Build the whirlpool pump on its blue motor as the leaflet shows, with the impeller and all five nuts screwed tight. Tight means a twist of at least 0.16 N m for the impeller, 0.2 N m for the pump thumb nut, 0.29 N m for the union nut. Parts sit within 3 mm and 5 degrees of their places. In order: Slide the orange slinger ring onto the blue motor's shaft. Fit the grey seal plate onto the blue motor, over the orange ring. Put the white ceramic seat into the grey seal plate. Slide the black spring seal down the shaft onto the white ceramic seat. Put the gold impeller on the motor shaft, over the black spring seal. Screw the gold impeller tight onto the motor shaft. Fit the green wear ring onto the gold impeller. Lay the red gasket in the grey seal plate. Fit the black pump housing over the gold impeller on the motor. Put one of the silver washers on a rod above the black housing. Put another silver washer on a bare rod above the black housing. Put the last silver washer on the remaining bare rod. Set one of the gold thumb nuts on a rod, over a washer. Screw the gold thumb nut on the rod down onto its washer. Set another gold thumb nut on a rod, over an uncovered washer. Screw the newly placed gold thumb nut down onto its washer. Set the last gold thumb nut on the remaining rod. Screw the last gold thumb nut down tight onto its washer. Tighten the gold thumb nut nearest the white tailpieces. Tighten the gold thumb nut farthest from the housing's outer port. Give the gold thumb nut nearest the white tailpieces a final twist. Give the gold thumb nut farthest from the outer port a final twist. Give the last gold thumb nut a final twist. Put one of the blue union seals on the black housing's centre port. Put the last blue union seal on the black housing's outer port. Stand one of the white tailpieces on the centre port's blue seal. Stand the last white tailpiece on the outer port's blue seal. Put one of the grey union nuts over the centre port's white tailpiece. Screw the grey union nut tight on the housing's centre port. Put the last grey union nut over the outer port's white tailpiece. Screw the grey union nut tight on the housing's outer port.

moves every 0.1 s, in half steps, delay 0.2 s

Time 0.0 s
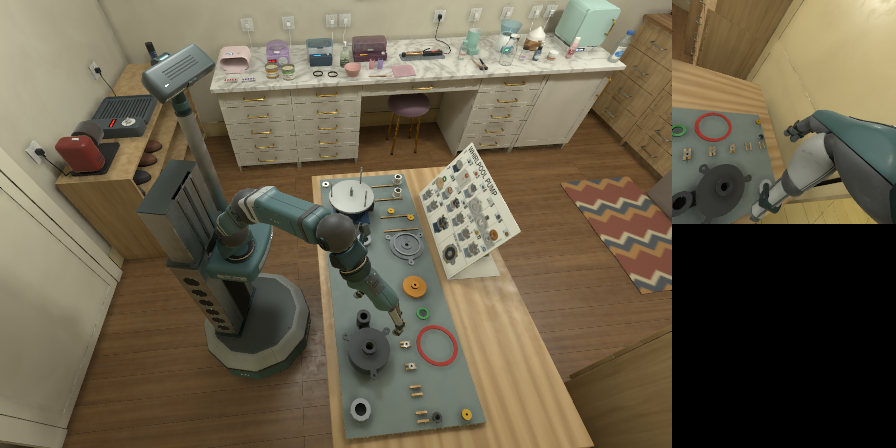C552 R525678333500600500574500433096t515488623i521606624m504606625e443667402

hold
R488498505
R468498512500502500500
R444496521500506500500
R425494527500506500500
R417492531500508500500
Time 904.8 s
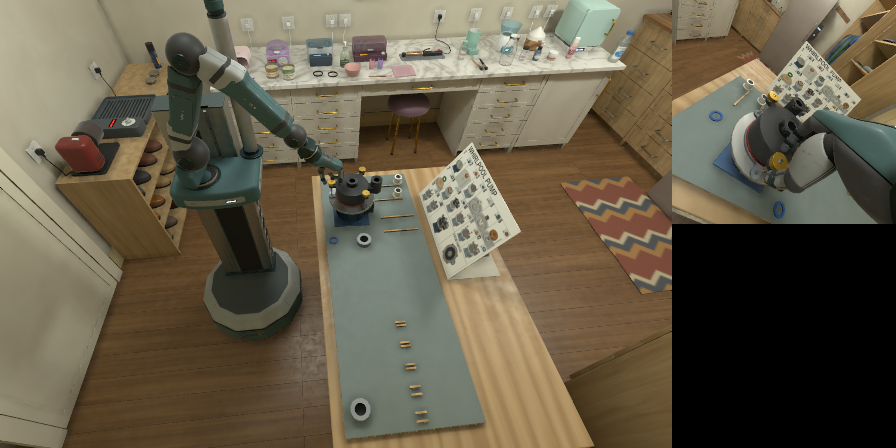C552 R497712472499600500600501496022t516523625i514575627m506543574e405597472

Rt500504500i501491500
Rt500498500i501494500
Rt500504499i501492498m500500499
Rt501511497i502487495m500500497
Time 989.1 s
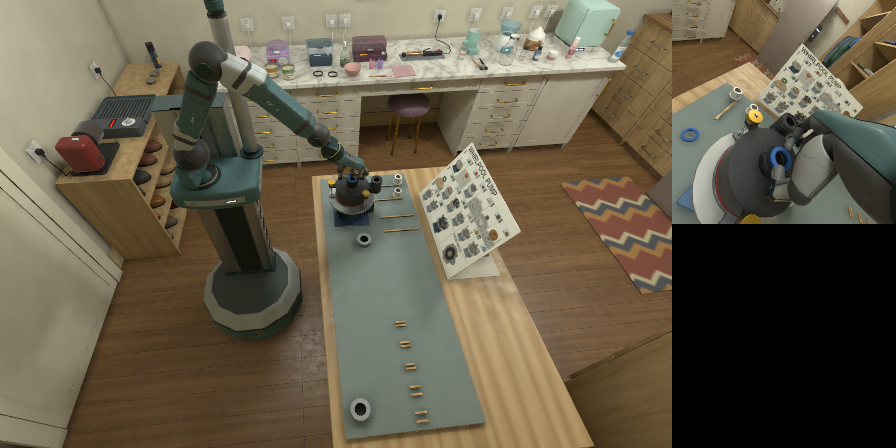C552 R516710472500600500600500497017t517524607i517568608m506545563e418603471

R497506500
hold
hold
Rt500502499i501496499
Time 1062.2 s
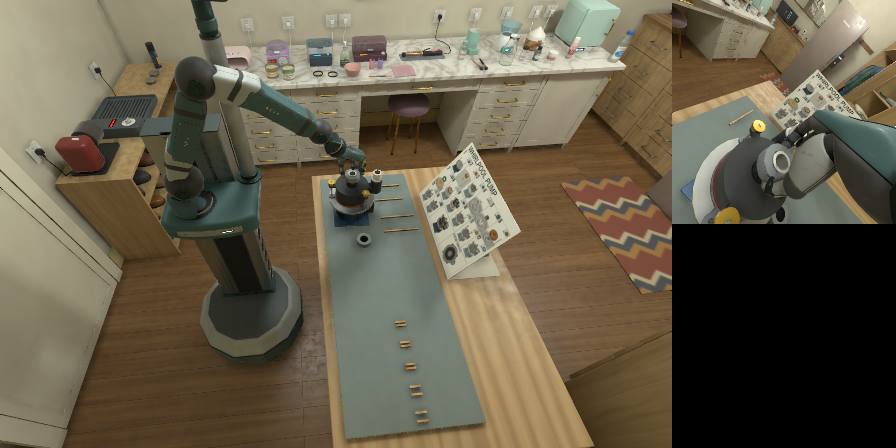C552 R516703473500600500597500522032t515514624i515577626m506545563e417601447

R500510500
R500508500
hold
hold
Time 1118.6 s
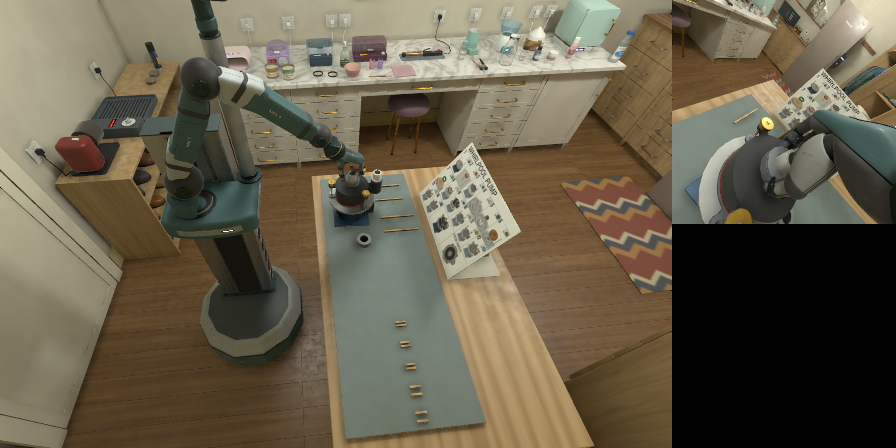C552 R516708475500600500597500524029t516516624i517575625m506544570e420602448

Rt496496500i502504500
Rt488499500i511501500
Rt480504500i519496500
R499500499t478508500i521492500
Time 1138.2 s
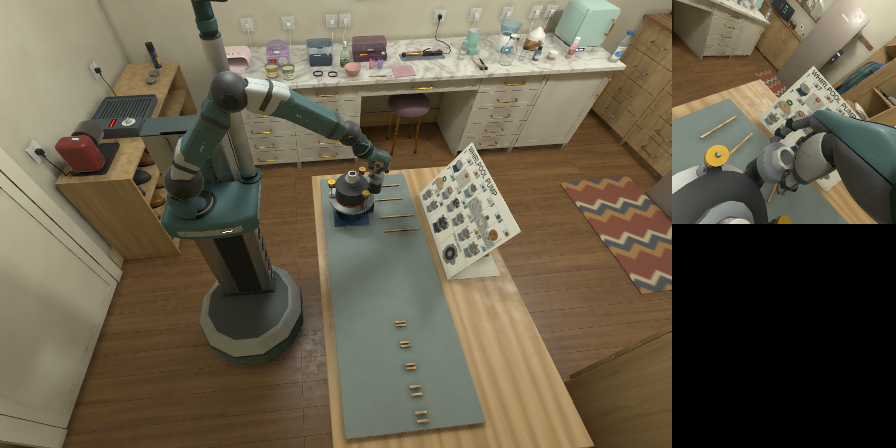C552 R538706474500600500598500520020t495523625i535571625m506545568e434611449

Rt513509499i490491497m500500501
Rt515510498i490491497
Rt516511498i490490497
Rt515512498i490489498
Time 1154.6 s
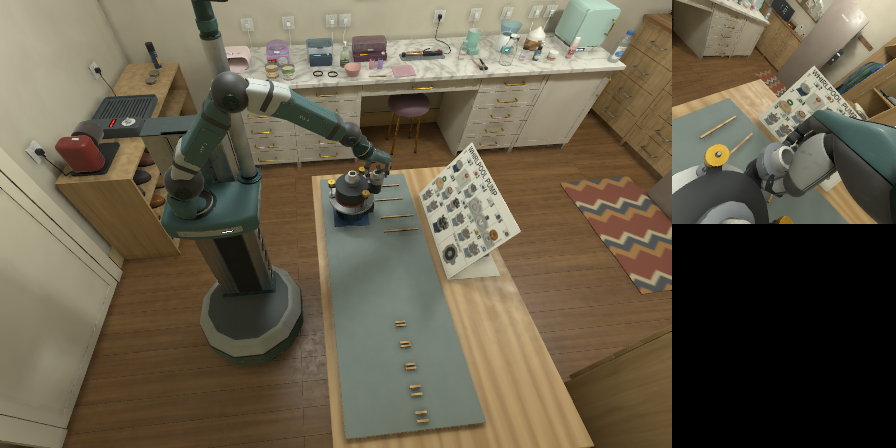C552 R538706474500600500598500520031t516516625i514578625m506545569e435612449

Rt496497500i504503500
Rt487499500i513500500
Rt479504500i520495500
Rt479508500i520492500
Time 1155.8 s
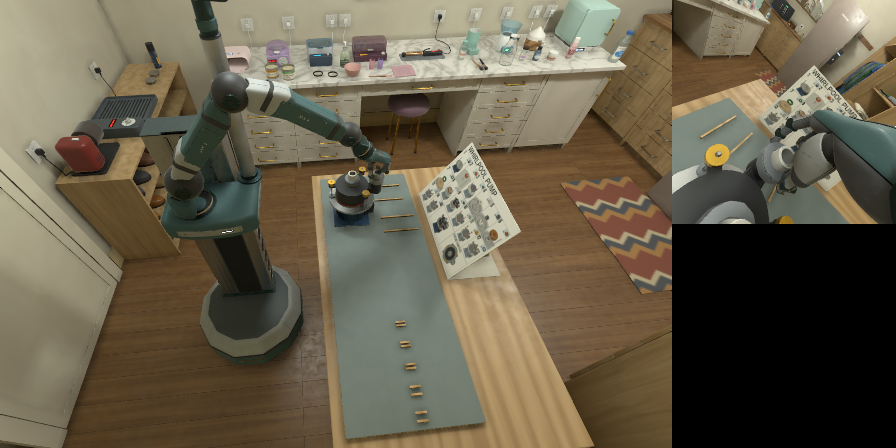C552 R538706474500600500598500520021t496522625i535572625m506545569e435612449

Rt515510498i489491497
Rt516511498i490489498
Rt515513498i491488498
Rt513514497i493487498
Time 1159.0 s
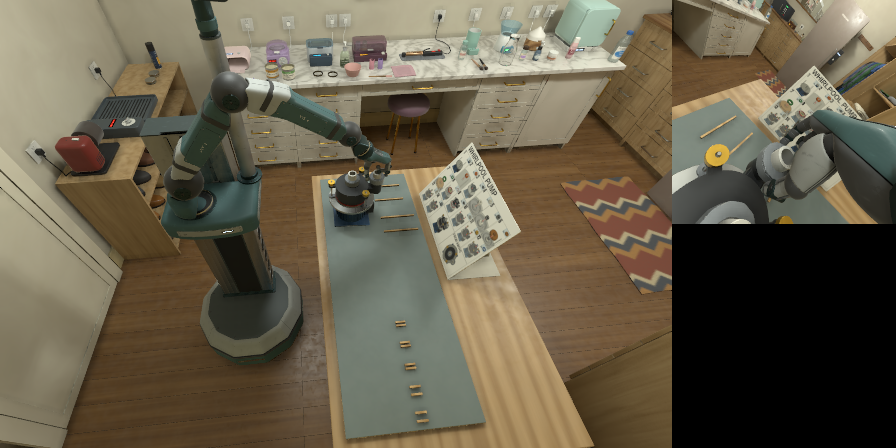C552 R538706474500600500598500520036t507512625i523582626m506545569e435611449

Rt501513500i499488499
Rt508516501i493486498
Rt511511501i493489498
Rt511510501
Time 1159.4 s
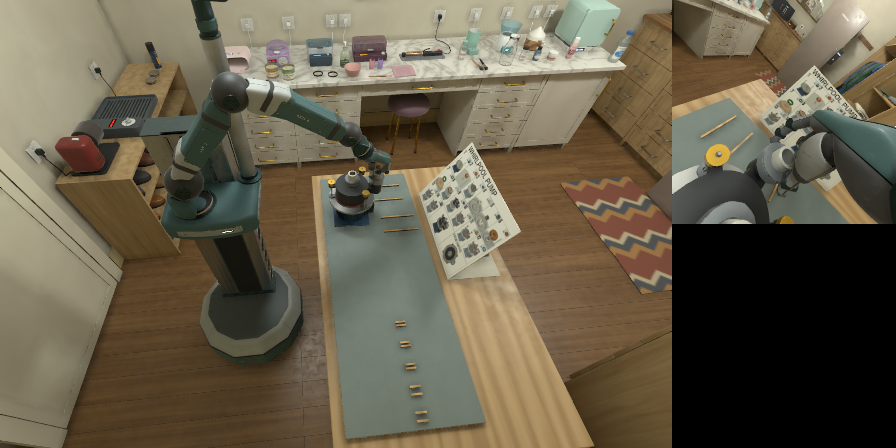C552 R538707474500600500598500520021t494522624i536571625m506545569e435612450

Rt512509500i492490498
Rt513509499i491491497
Rt515509499i490491498
Rt516510498i489490497
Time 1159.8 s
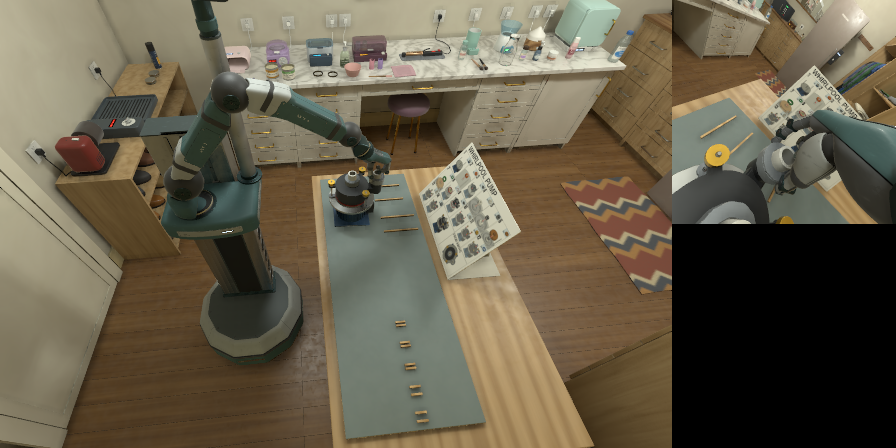C552 R538707474500600500598500520023t497521625i532573626m506545569e435612450

R499498499t516512498i489490498
Rt515513498i490488498
Rt512514497
Rt506500500i495500500
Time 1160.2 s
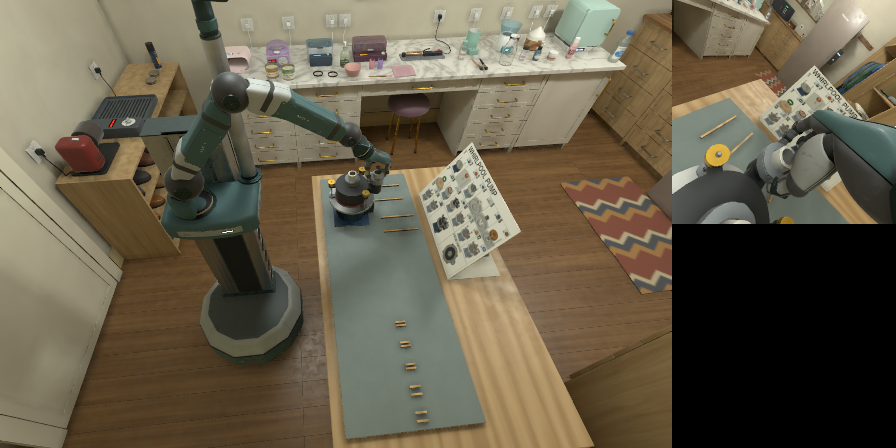C552 R538707474500600500598500520030t510516625i520578625m506545569e435612450

Rt503498500i498503500
Rt502496500i499504500
Rt498497500i503503500
Rt489499500i511501500
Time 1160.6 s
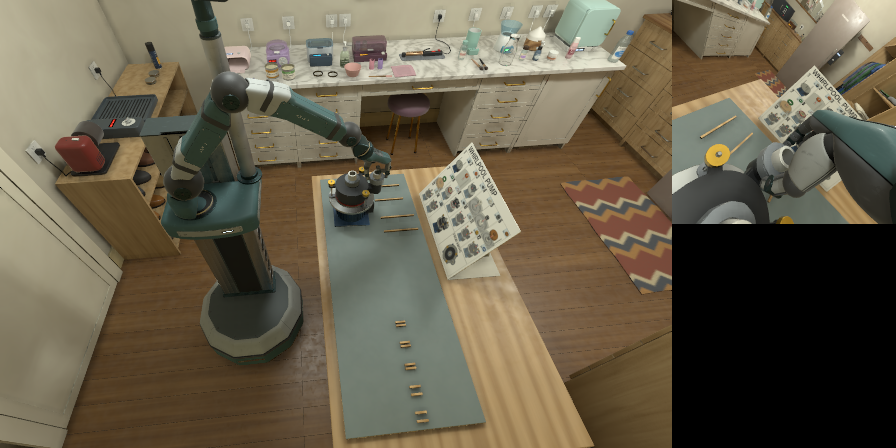C552 R538707474500600500598500520034t517514625i513581625m506545569e435612450

Rt480503500i519496500
Rt478508499i521492500
Rt485509499i513491500
Rt497512500i503489499
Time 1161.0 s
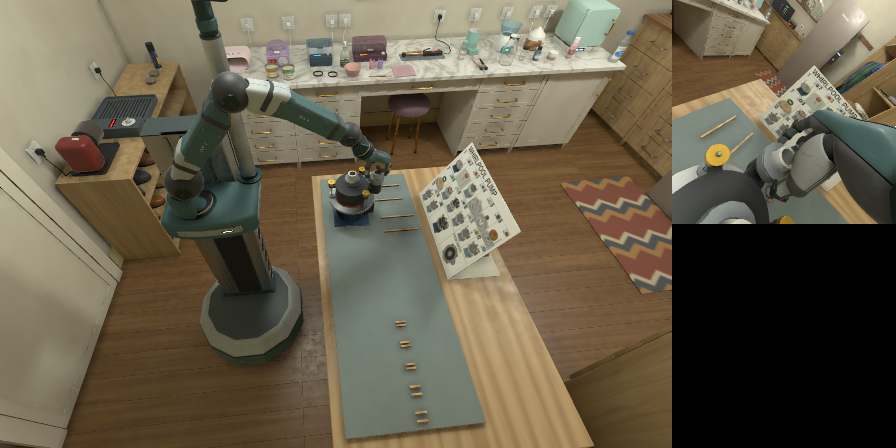C552 R538707474500600500598500520035t503513625i528581626m506545569e435612449

Rt506515500i495487498
Rt509515500i493486497
Rt511510501i493489498
Rt512509501i492490498
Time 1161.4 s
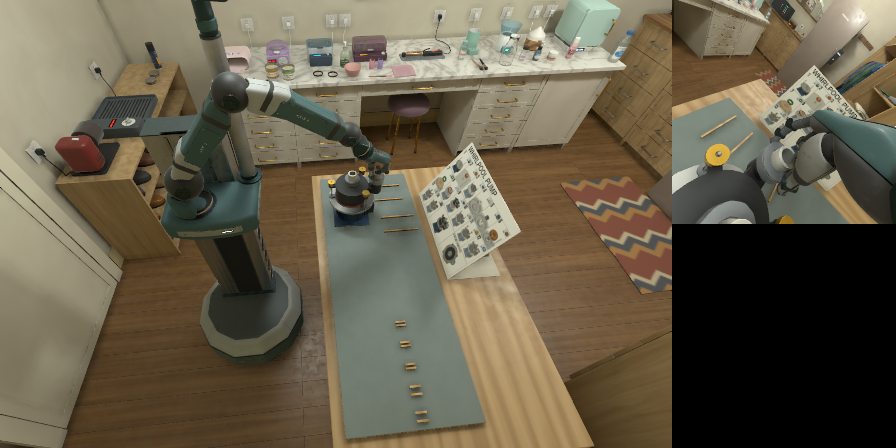C552 R538707474500600500598500520020t494523624i536571625m506545569e435612449

Rt513509500i490491498
Rt514509499i489491498
Rt515510498i489491497
Rt516511498i490489498
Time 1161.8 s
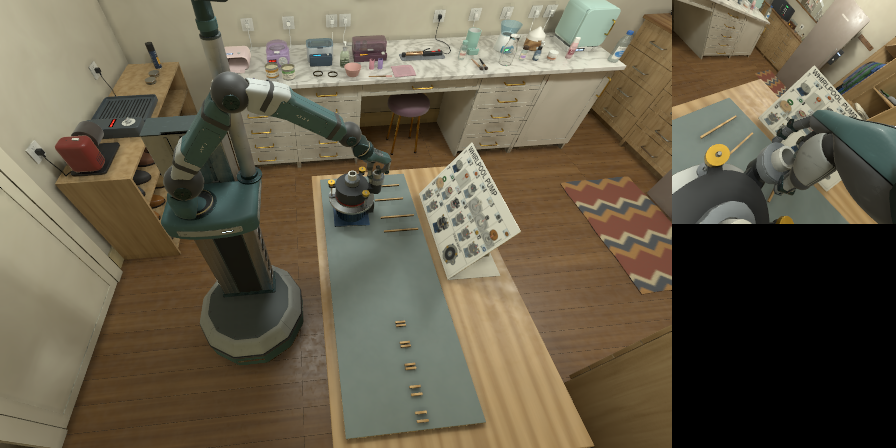C552 R538707474500600500598500520024t499520625i531574626m506545569e435612449

Rt515512498i491488498
Rt513514498i492487498
Rt510515497
Rt504499499i496501500
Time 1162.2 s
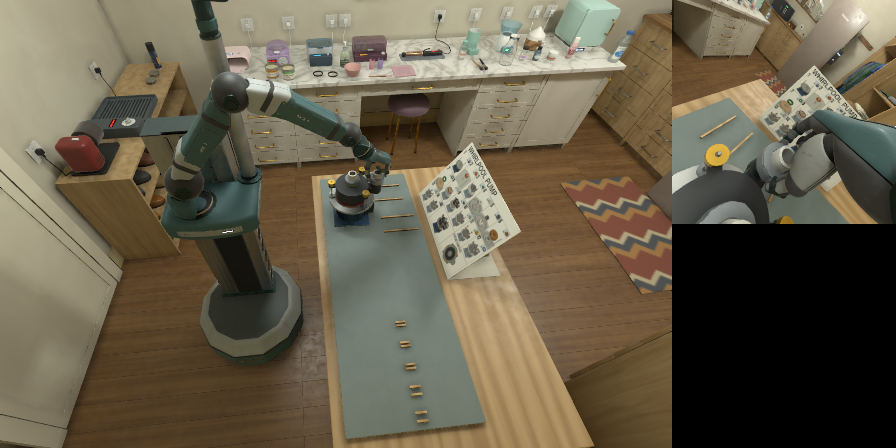C552 R538707474500600500598500520031t512516625i518578626m506545569e435612449

Rt503496499i499504500
Rt500496500i500504500
Rt492497500i507502500
Rt483501500i516499500
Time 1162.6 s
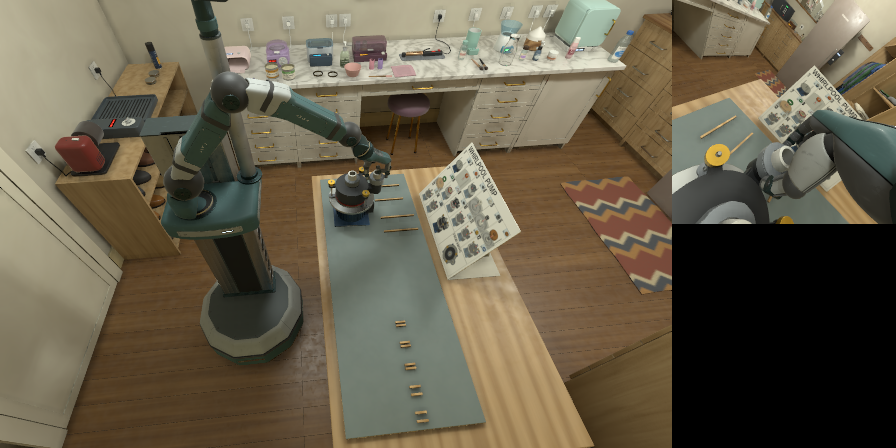C552 R538707474500600500598500520034t517514624i513580625m506545569e435612449

Rt478507500i522494500
Rt482509500i517492500
Rt492511500i507490500
Rt503514501i498487499
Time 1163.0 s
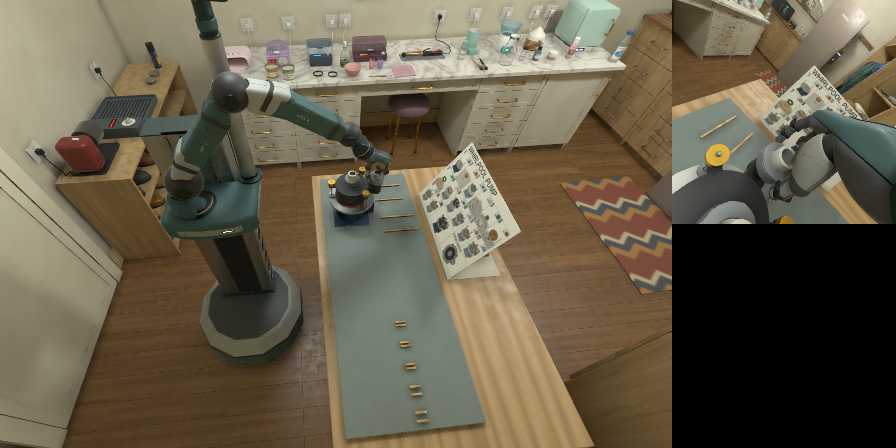C552 R538707474500600500598500520035t502513625i528581626m506545569e435612449

Rt508515501i493486498
Rt511510501
Rt512509501i493490498
Rt513509500i492490498
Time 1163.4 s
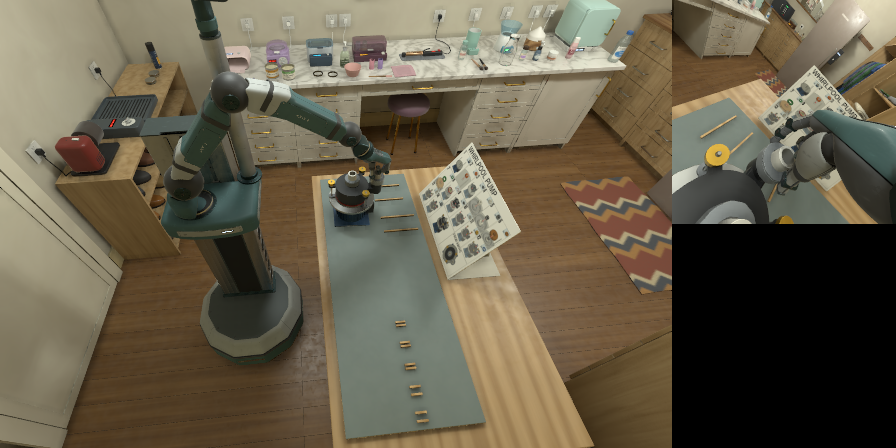C552 R538706474500600500598500520020t495523625i535572626m506545569e435612449

Rt513509499i490491497
Rt514509498i489491497
Rt516510498i489490497
Rt516512498i490489498
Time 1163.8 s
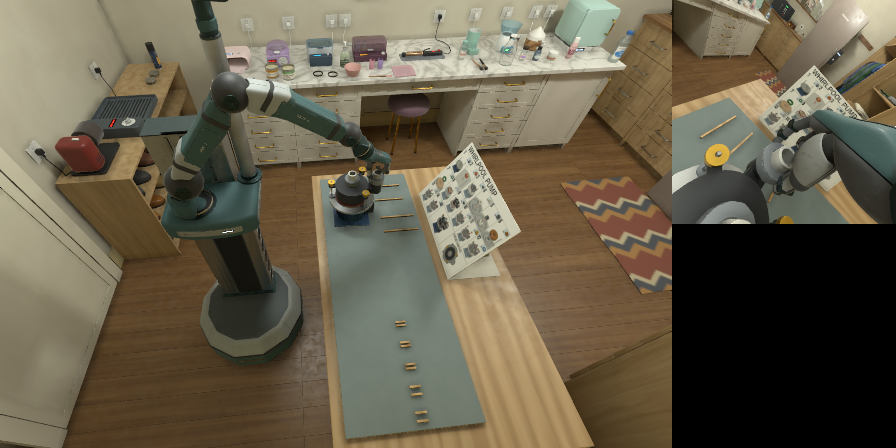C552 R538707474500600500598500520025t500519625i530575626m506545569e435612449

Rt514513498i491488498
Rt512515497i494487498
Rt506500499i496500500
Rt503497499i498503500
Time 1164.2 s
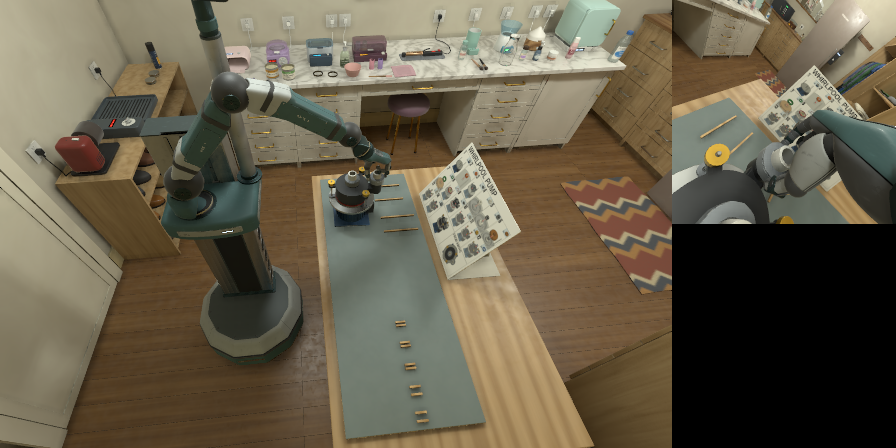C552 R538707474500600500598500520031t513516625i516578625m506545569e435612449

Rt501496500i499504500
R499500499t496497500i504503500
Rt487499500i513500500
Rt479505500i520495500
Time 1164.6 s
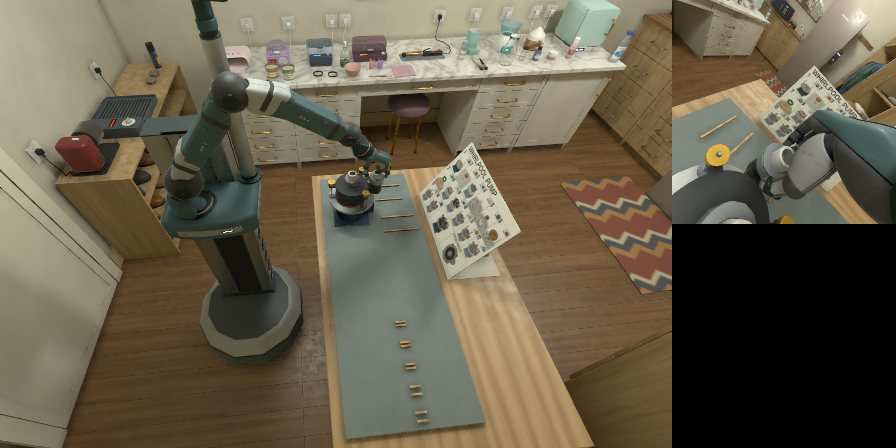C552 R538707474500600500598500520035t518513624i513581625m506545569e435612450

R500500500t479508500i520492500
Rt487510500i511491500
Rt499512500i501489499
Rt507515501i494486498
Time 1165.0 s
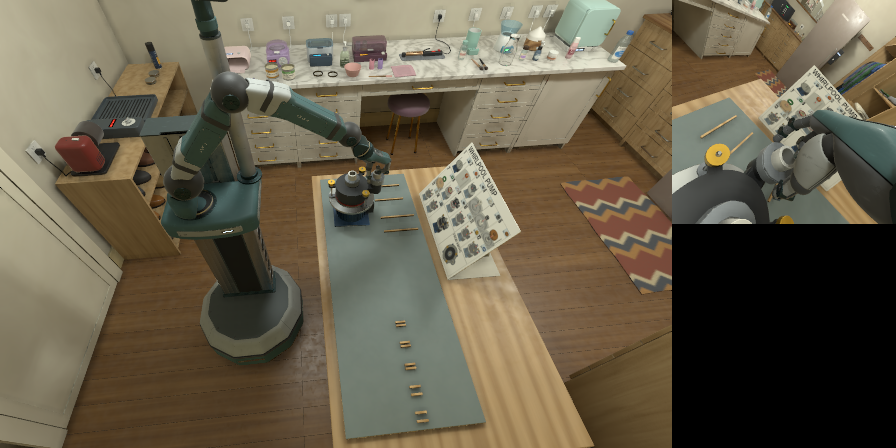C552 R538707474500600500598500520030t495516624i535577625m506545569e435612449

Rt509515500i493487497
R500500500t512510501i493489498
Ri492490498
Rt514508500i490491498
Rt515509499i490491498
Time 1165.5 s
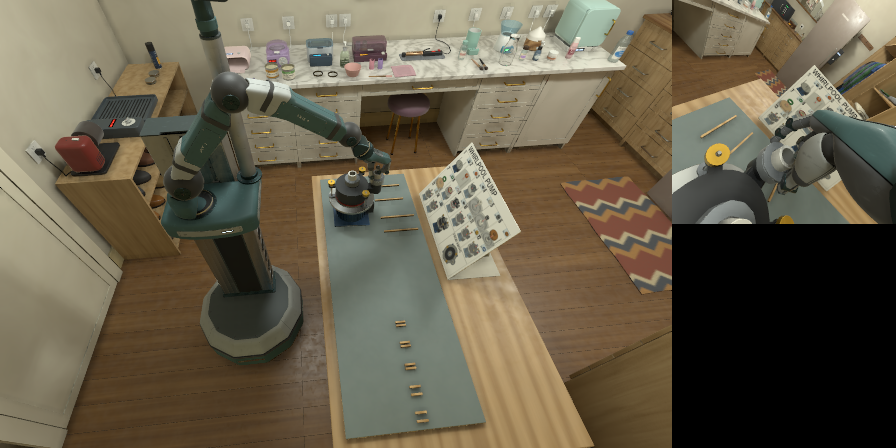C552 R538707474500600500598500520020t495523624i535571625m506545569e435612449

Rt516510498i489491497
Rt516511498i489489498
Rt515513498i490488498
Rt513514497i493487498
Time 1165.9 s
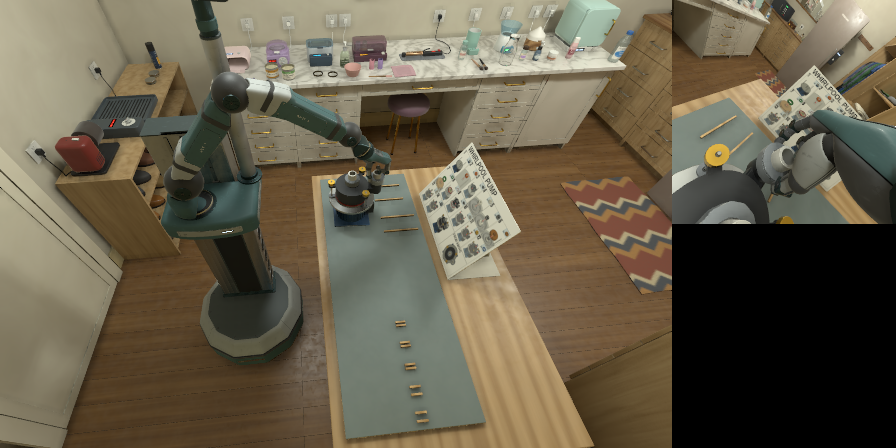C552 R538707474500600500598500520028t504518625i526576626m506545569e435612449

Ri496486498
Rt504498499i497502500
Rt502496500i499505500
Rt498496500i501504500
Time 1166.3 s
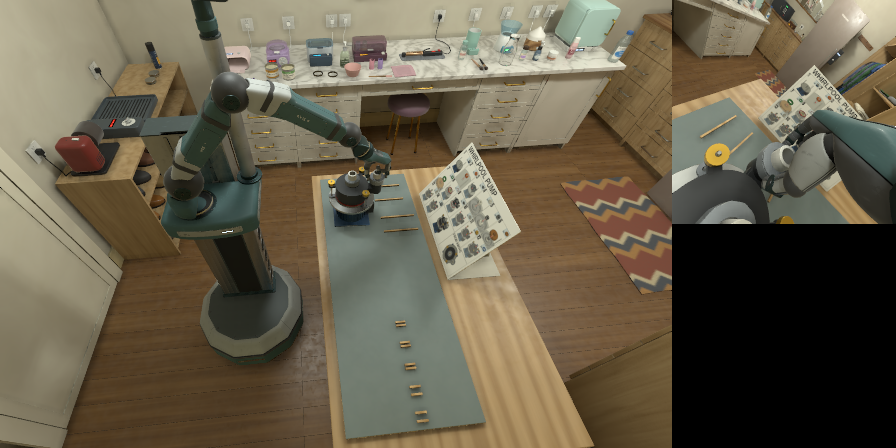C552 R538707474500600500598500520031t516515625i514578625m506545569e435612449

Rt490498500i509502500
Rt481502500i517497500
Rt478507500i521493500
Rt484509500i516491500
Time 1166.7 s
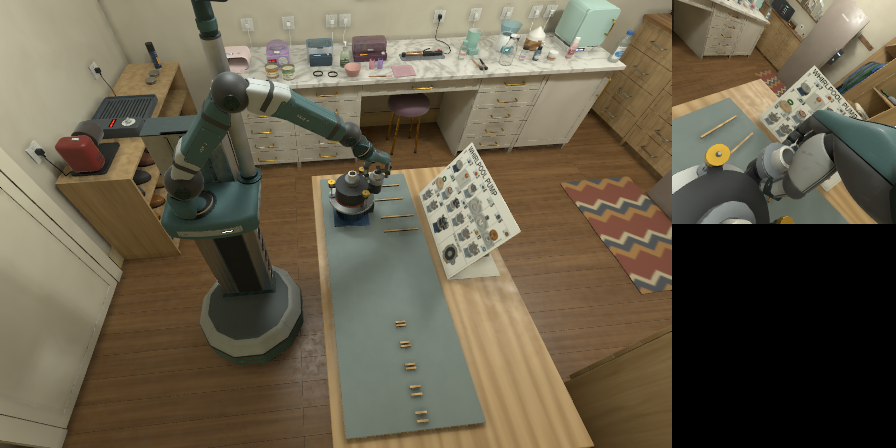C552 R538707474500600500598500520037t515512624i516583625m506545569e435612449

Rt495512500i506490500
Rt505515501i497487499
Rt509515500i493486497
Rt511510501i493489498
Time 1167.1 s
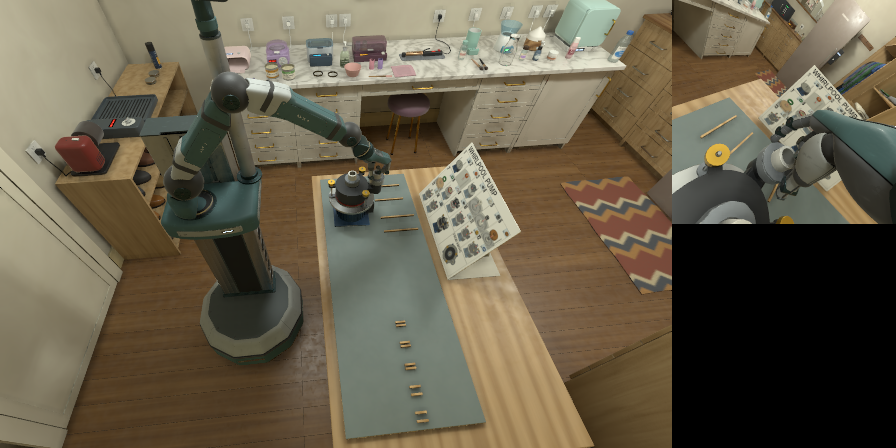C552 R538707474500600500598500520025t493520624i537573626m506545569e435612449

Rt511509501i492490498
Rt513508500i491491498
Rt514509499i490491497
Rt515510498i489491497
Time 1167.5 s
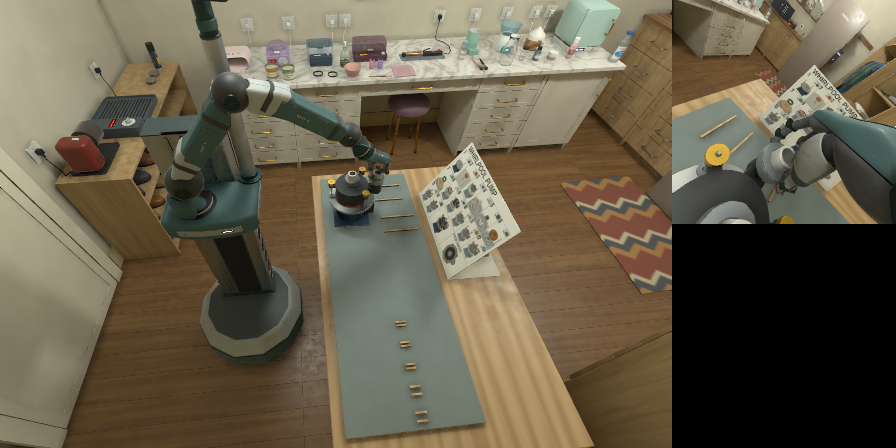C552 R538707474500600500598500520021t496522625i535571625m506545569e435612449

Rt516511498i489490498
Rt515512498i489489498
Rt514514497i491487498
Rt511515497
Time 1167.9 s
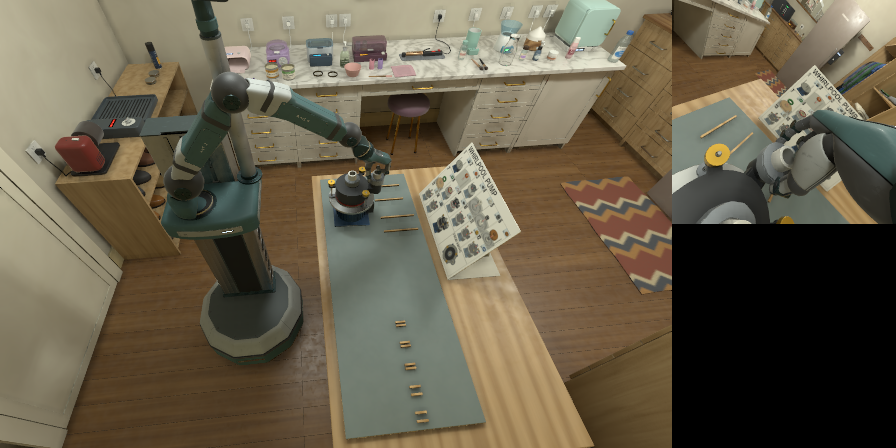C552 R538707474500600500598500520029t506517625i524577625m506545569e435612450

Rt505500499i497501500
Rt502497500i499504500
Rt500496500i499504500
Rt493497500i505503500
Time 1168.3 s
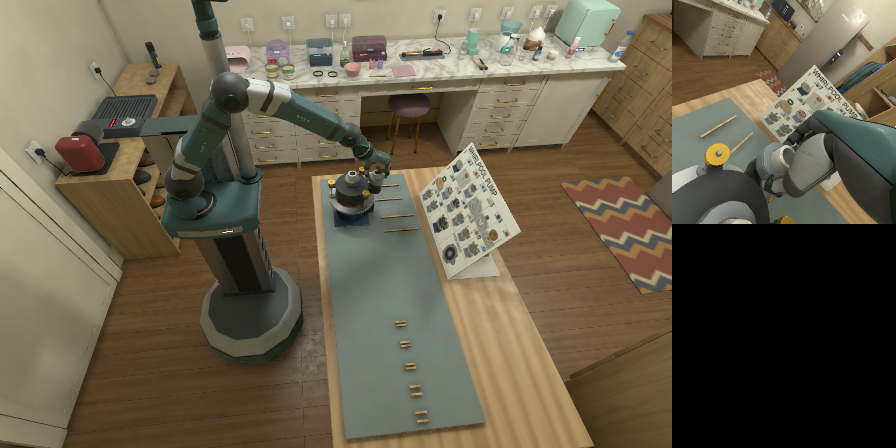C552 R538707474500600500598500520032t517515625i513579625m506545569e435612449

Rt484500500i514499500
Rt478505500i521494500
Rt481508499i520492500
Rt491511500i510491500
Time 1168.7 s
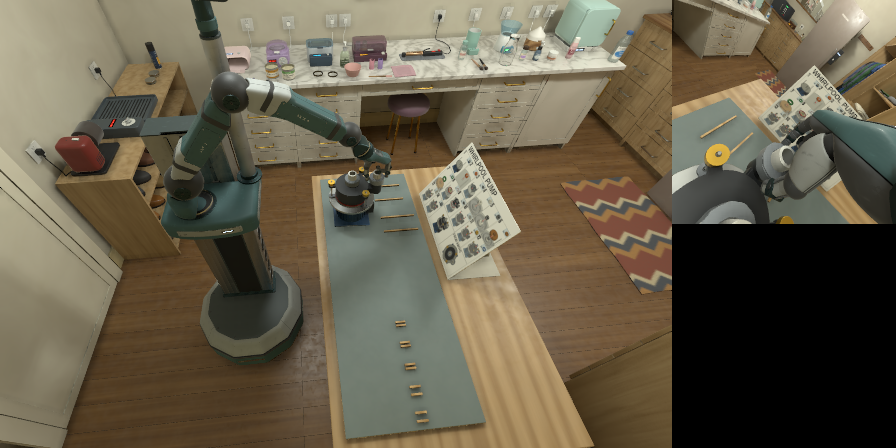C552 R538707474500600500598500520037t511511625i519583625m506545569e435612449

Rt501513500i499488499
Rt508516501i493486498
Rt511511501i493488498
Rt512510501i493489498
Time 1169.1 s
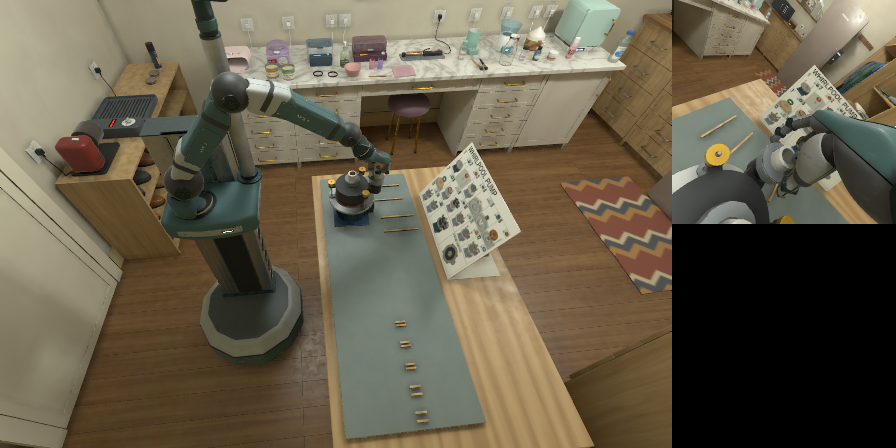C552 R538707474500600500598500520024t493520624i537574625m506545569e435612449

Rt513509500i492490498
Rt513509499i490491497
Rt514509498i489491497
Rt515510498i489490497
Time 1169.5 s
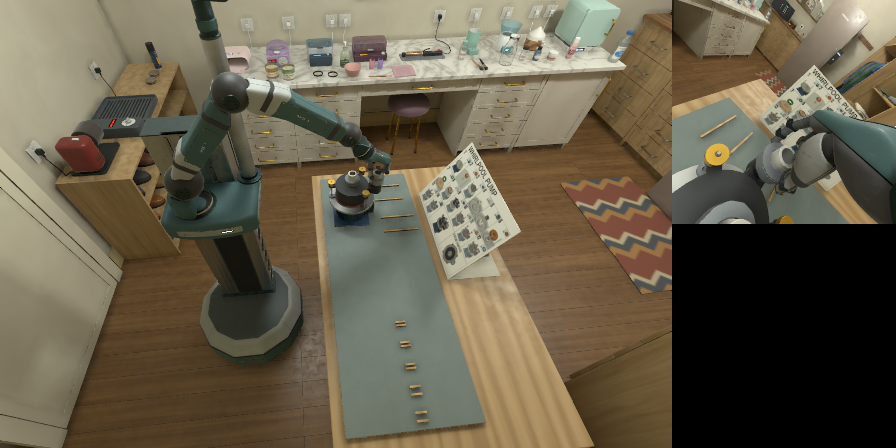C552 R538707474500600500598500520022t497521625i534573626m506545569e435612449

R499500499t516512498i490489498
Rt515513498i491488498
Rt512514498i493487499
Rt506500500i495500500
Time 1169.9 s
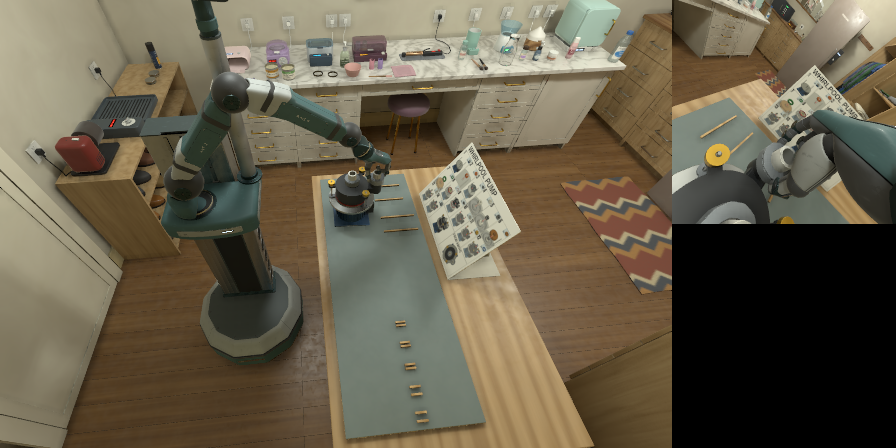C552 R538707474500600500598500520030t507516625i522577625m506545569e435612450

Rt504498500i498502500
Rt502496500i499504500
Rt497497500i502503500
Rt488499500i511501500
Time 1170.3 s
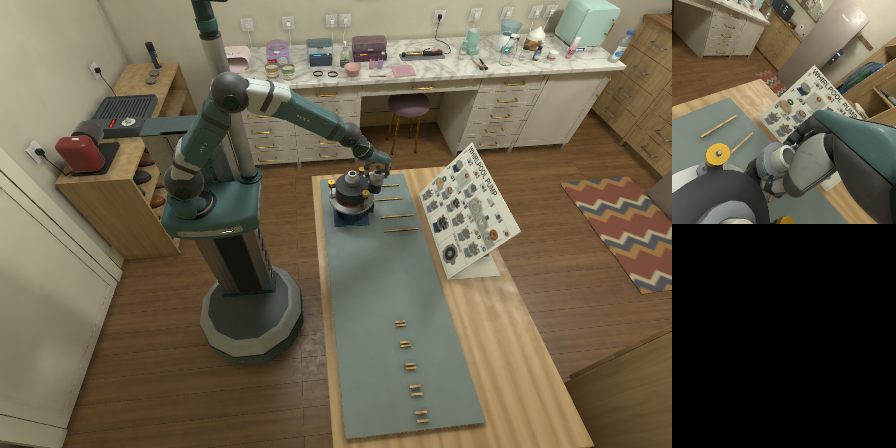C552 R538707474500600500598500520033t517514625i513580625m506545569e435612449

Rt480503500i519496500
R500500500t478508499i521492500
Rt486509499i514491500
Rt497512500i503489499
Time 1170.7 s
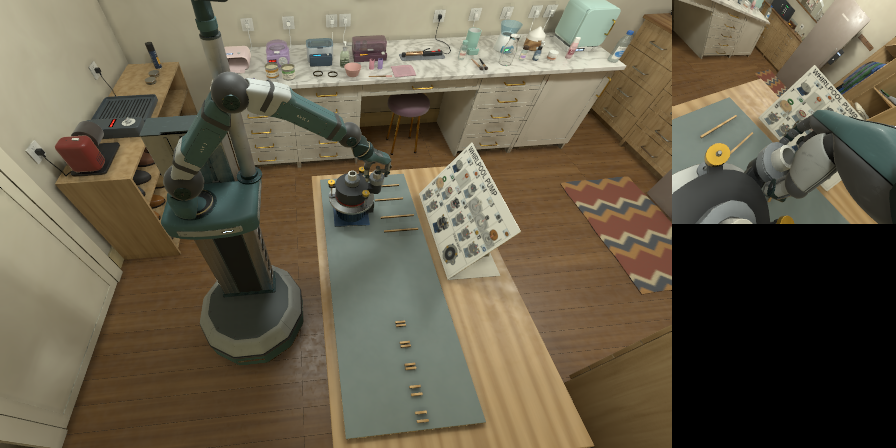C552 R538707474500600500598500520036t506512625i524582626m506545569e435612449

Rt506515500i495487498
Rt509515500i492486497
Rt511510501i493489498
Rt512509500i493490498
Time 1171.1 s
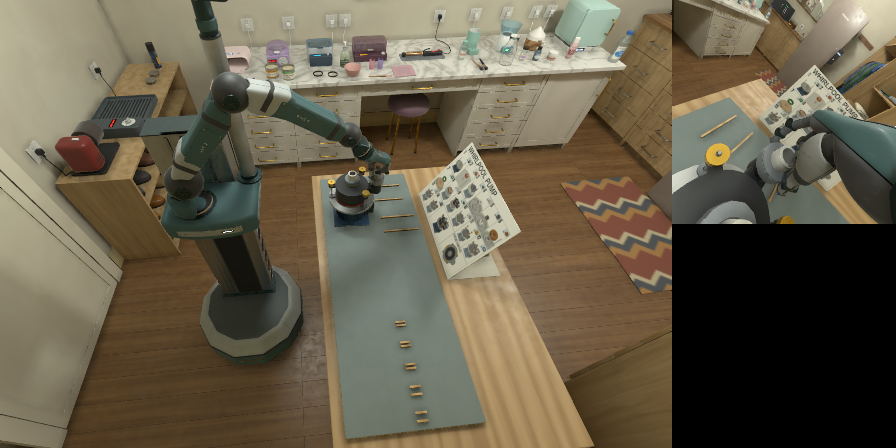C552 R538707474500600500598500520021t494522624i536572625m506545569e435612450

Rt513508500i491491498
Rt514509499i489491498
Rt515510499i488491498
Rt516511498i489490497
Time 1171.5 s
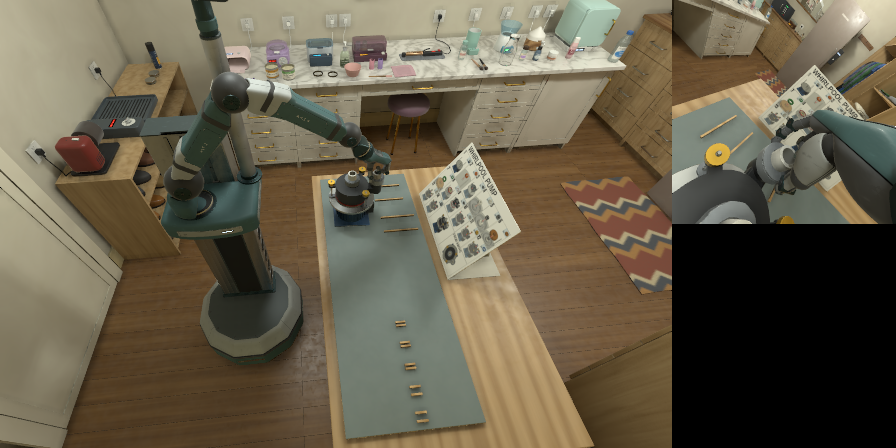C552 R538707474500600500598500520023t498521625i533573625m506545569e435612450

Rt515513498i490488498
Rt513514497i492487498
Rt511515497
Rt504499499i497501500
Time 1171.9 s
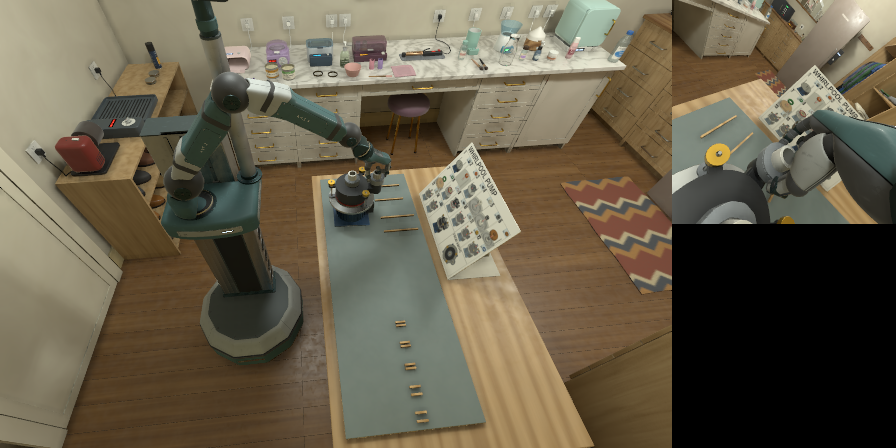C552 R538707474500600500598500520031t510516625i519578625m506545569e435612450

Rt502496500i499504500
Rt499496500i500504500
Rt492498500i507502500
Rt483501500i516498500
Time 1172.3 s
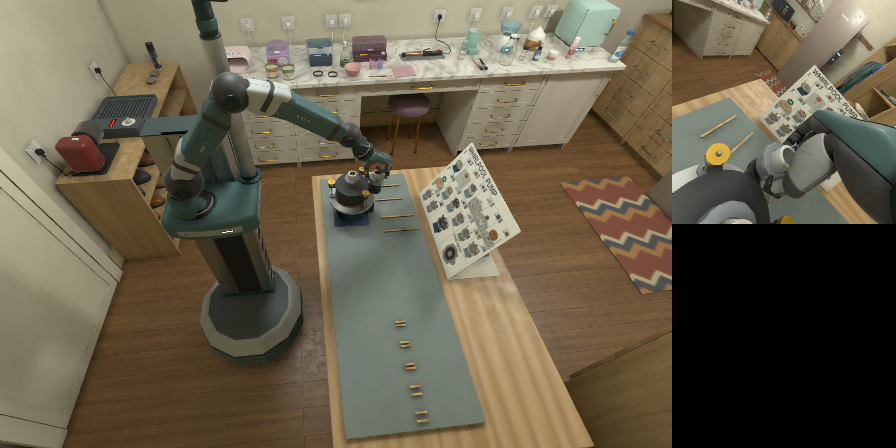C552 R538707474500600500598500520034t517514624i513580625m506545569e435612450

Rt478506500i522494500
Rt482509499i517492499
Rt492511499i507491499
Rt503514500i498488499
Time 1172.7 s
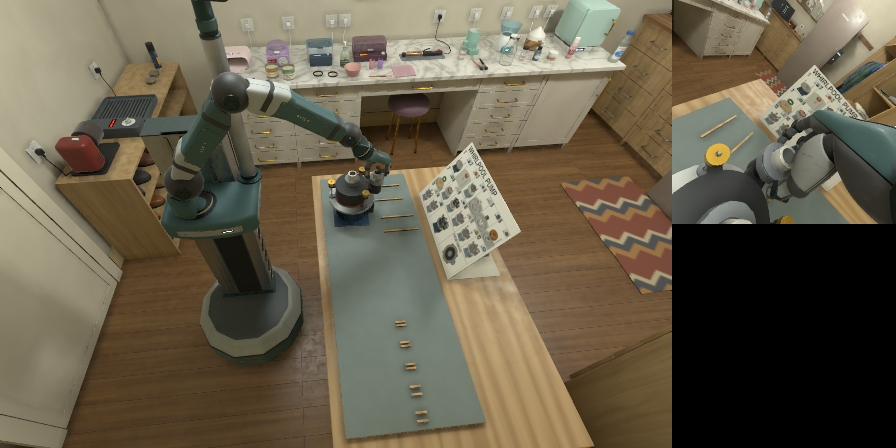C552 R538707474500600500598500520035t502513625i528580626m506545569e435612450

Rt508515501i493486499
Rt511510501
Rt511509501i493490498
Rt513509500i492490497
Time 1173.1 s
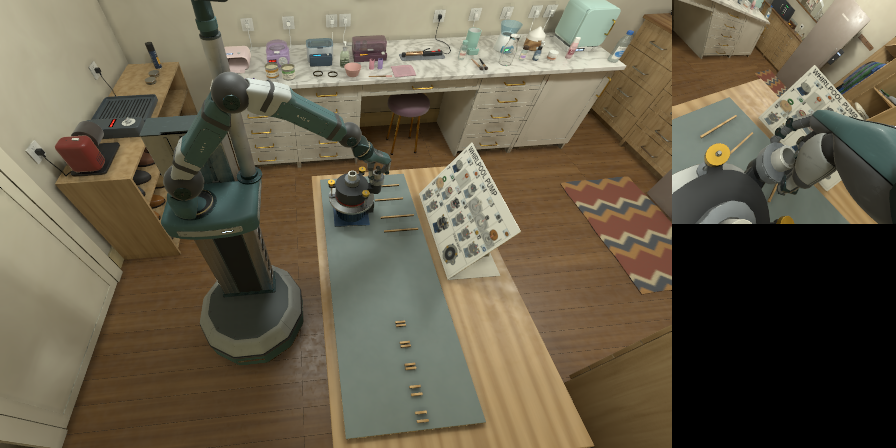C552 R538707474500600500598500520020t494523624i535572625m506545569e435612450

Rt514509499i491491497
Rt515509499i489491498
Rt516510498i489490498
Rt516512498i489489498
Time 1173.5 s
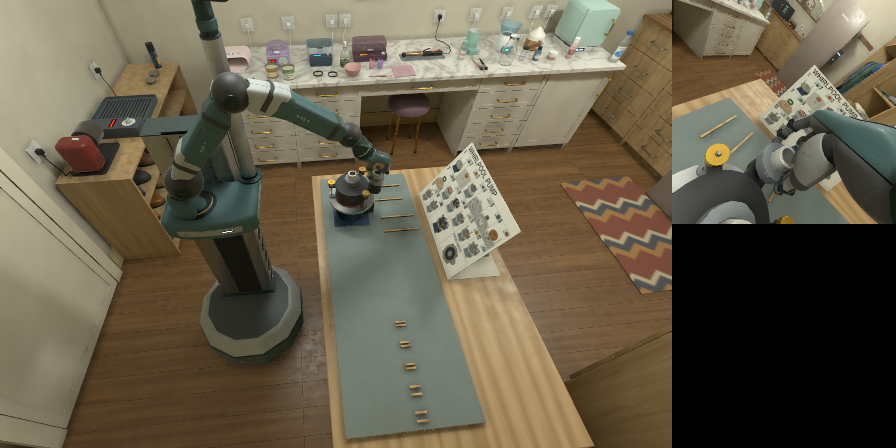C552 R538707474500600500598500520023t498521625i532573625m506545569e435612450

Rt514513498i491488498
Rt512515498i494487498
Rt506500500i496501500
Rt503497499i498503500
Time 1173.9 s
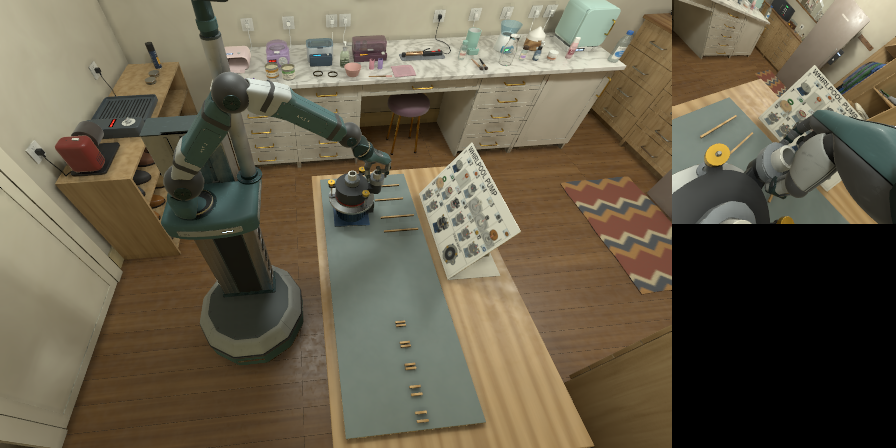C552 R538707474500600500598500520031t512515625i517578625m506545569e435612450

Rt502496499i499504500
Rt496497500i504503500
Rt487500500i513500500
Rt479505500i520495500
